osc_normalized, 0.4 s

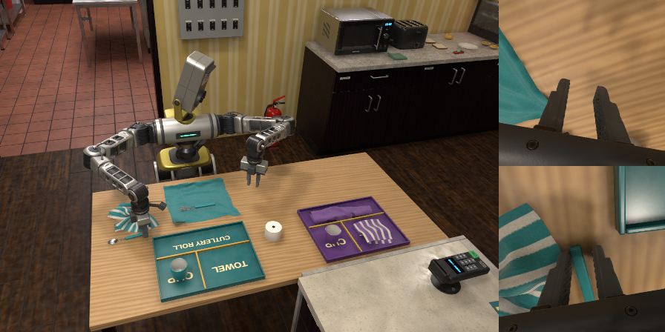R 519 -258 19, 0 0 -100, 100 10 0, 24. L 426 230 107, 0 1 -100, 57 82 0, 28. Base. Camera 1707 -229 1178, -77 26 -58, 29 95 4

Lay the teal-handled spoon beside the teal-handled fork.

[0.001, 0.001, -0.020, 0.000, 0.000, 0.000, 0.56, 0.000, 0.000, 0.000, 0.000, 0.000, 0.000, 0.48, 0.000, 0.000, 0.000]
